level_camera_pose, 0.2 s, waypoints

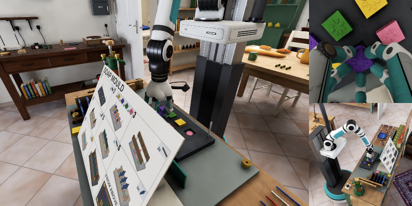R 18 369 531, 1 100 1, -87 1 -50, 33, tips 0 -25 147, 23 -7 147, 14 20 146, -14 20 146, -22 -7 146. Base. Camera 441, 0 52 86, 100 0 0
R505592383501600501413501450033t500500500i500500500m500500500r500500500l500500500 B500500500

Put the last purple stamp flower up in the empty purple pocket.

R504592383501600500413501450018t500512494i485503492m495486493r505488495l513502494
